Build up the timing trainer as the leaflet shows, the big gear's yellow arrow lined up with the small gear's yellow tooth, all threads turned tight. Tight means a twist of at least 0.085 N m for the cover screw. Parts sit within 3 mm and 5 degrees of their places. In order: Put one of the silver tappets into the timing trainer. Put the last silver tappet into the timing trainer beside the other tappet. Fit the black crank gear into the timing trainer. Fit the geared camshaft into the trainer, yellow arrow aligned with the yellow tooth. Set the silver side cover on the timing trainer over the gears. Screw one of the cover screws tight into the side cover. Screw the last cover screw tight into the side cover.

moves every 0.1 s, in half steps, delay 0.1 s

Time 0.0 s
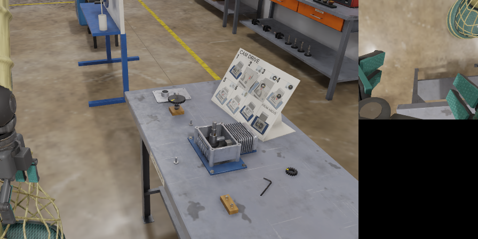C531 R416638395501600500506500600112e397490472

hold
B504500503
B513500510
R504500501 B524500520
R512502503 B535501529
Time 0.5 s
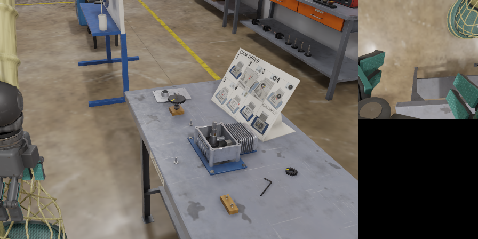C531 R422637397501600500504500600112e401490473

B546502537
B553502541
B556502544
B557502546
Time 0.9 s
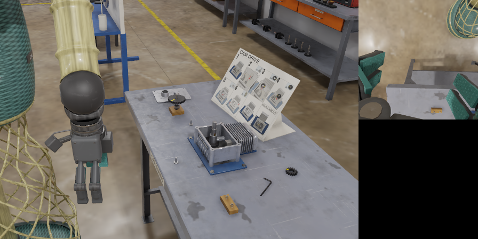C531 R460638412501600500493500600112e426490484

B556502544
R499498504 B551502540
B543501534
R494498500 B533501526
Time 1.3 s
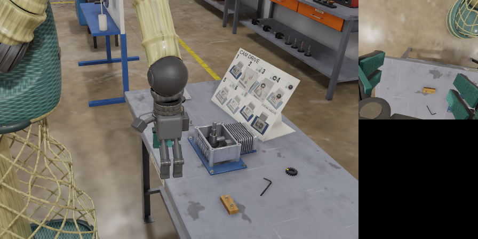C531 R499638433500600500480500598112e457490501

R490496497 B521501517
R491496495
hold
hold
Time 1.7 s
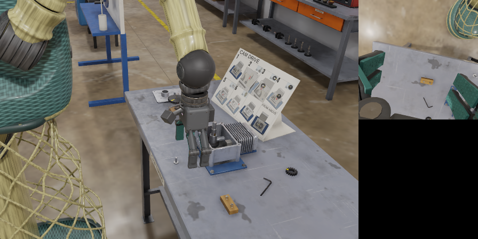C531 R510638440500600500476500597112e469490509

hold
hold
hold
R496500501
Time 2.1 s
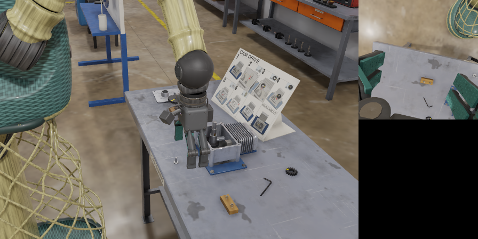C531 R510638440501600500476500597112e469490508

R492502506501498502500
R491508516502496507500e504504501
R491516525502494509500e506506502
R486520529503492511500e510508503
